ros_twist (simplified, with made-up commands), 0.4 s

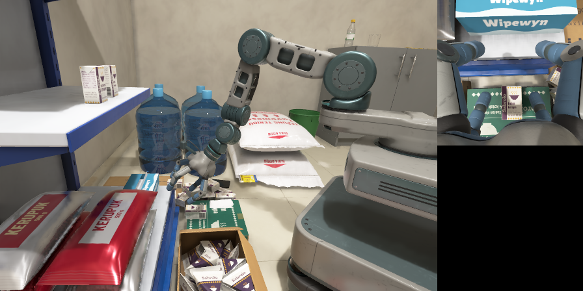R 655 229 210, 45 42 -79, 8 -90 -43, 103, tips 0 -61 157, 61 0 158, 0 61 158, -61 0 158. Camera 73 735 644, 60 -73 -33, -76 -65 4

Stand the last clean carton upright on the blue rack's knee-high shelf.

twist: {linear: {x: 0.003, y: -0.001, z: -0.036}, angular: {x: 0.00, y: 0.00, z: 0.00}}
gripper: {position: 0.103}
thumb: {thumb_x: 0.000, thumb_y: 0.000, thumb_z: 0.000}
index: {index_x: 0.000, index_y: 0.000, index_z: 0.000}
middle: {middle_x: 0.000, middle_y: 0.000, middle_z: 0.000}
ring: {ring_x: 0.000, ring_y: 0.000, ring_z: 0.000}
